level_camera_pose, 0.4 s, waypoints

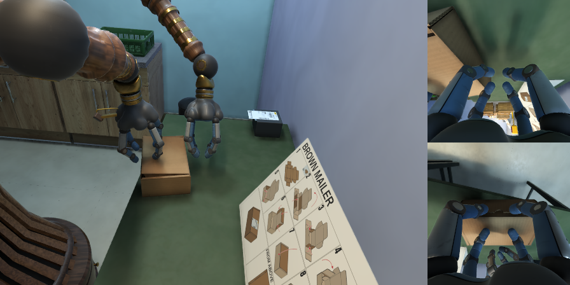R -188 554 766, 14 99 2, 57 -10 82, 71, tips 0 -46 179, 46 0 179, 1 45 179, -45 -1 179. L -2 567 792, 2 90 -43, 73 28 63, 32, tips 0 26 179, 26 0 179, 0 -26 179, -26 0 179. Base. Camera 1453, 4 55 83, 100 -6 0
R453638442514599502557490582071t500500500i500500500m500500500r500500500 L499642448502590457573528563032t500500500i500500500m500500500r500500500 B500500500

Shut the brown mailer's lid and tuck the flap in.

R452642442506600501558496582070t500499500m501498500r500500499 L511633465510588454561531573032i500500499
